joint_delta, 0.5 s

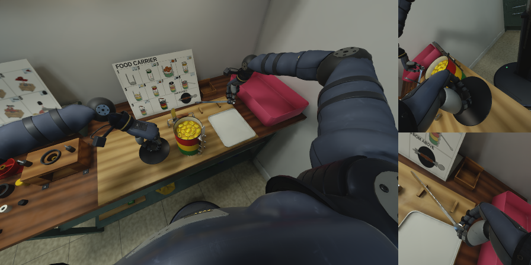R joints 96 49 -123 66 107 -49 15, 610 -386 91, -36 9 -93, 93 -1 -36, 5, tips 17 32 124, 23 54 125, 7 49 125, -10 43 56, -22 42 51. L joints 84 41 -98 105 114 -57 -50, 415 71 136, -10 3 -99, 26 96 1, 9, tips 15 -30 124, 15 -64 125, 7 -45 63, -10 -43 56, -22 -42 51. Torso joints 779. Head -19 56. Camera 118 -23 618, 53 -18 -83, -33 -95 0

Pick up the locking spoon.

R579604497631551324619495t498518493i499494497m498490495r500500500l501499501 L630507500598444572846491t501489497i502511497m500500500r500500500l500500500
